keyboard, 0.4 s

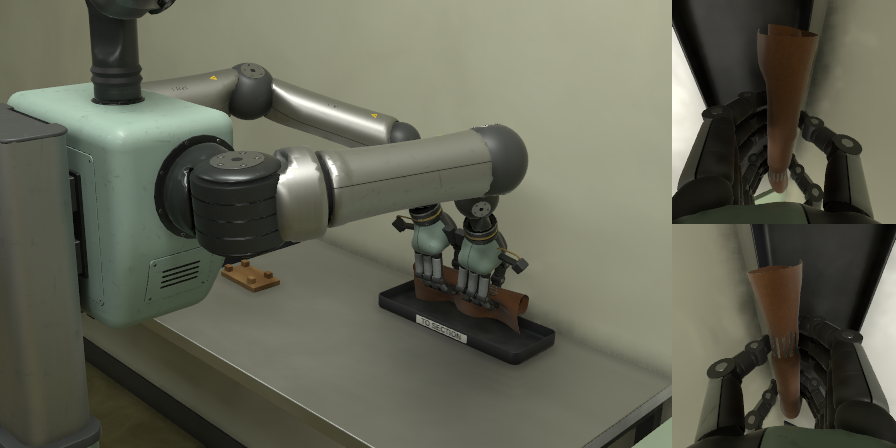R 296 678 1525, 22 91 34, -67 40 -63, 19, tips 0 -19 144, 23 16 146, 0 18 147, -23 21 148. L 232 677 1593, 36 91 21, 66 -41 62, 24, tips 0 20 145, 23 -20 147, 0 -21 147, -23 -22 147. Base. Camera 759, 0 34 94, 100 -1 0

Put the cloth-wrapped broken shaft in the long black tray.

R> f31 k4 j4 x15 thumb 0 -1 1 L> d1 f32 k4 j4 x15
